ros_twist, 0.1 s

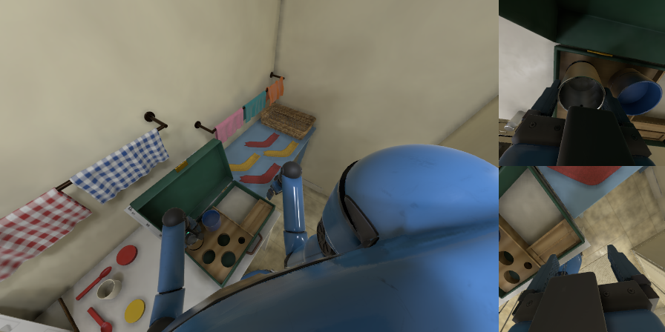R 392 -365 204, 17 0 -99, 0 -100 0, 94. L 434 85 114, 0 0 -100, 42 -91 0, 78. Base. Head -29 51. Camera 97 -38 925, 55 -31 -78, -49 -87 0

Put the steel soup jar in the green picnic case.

right_twist: {linear: {x: 0.000, y: 0.000, z: 0.000}, angular: {x: 0.00, y: 0.00, z: 0.00}}
right_gripper: {position: 0.094}
left_twist: {linear: {x: 0.000, y: 0.006, z: -0.026}, angular: {x: 0.00, y: 0.00, z: 0.00}}
left_gripper: {position: 0.072}
cmd_vel: {linear: {x: 0.000, y: 0.000}, angular: {z: 0.00}}
head: {pan: 0.00, tilt: 0.00}
